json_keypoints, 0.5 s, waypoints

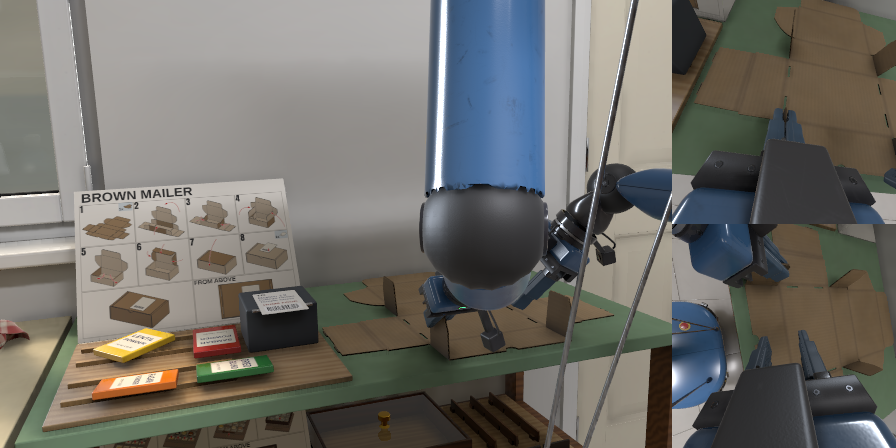R 373 -7 94, 41 50 -77, 88 0 47, 41. L 402 121 57, 78 -1 -62, -1 -100 0, 6. Base. Camera -428 517 376, 95 -27 -17, -28 -96 -4
{"right": {"points": [323.6, -66.3, 186.0, 345.9, -6.7, 79.8, 399.6, -7.0, 108.3]}, "left": {"points": [307.4, 122.4, 131.2, 401.4, 108.2, 56.7, 401.6, 134.5, 56.7]}, "base": [0.0, 0.0, 0.000]}

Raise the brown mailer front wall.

{"right": {"points": [323.6, -66.3, 185.9, 345.9, -6.7, 79.8, 399.5, -7.0, 108.2]}, "left": {"points": [380.0, 121.7, 168.2, 429.5, 110.8, 58.9, 429.5, 131.2, 58.9]}, "base": [-0.1, 0.1, 0.000]}
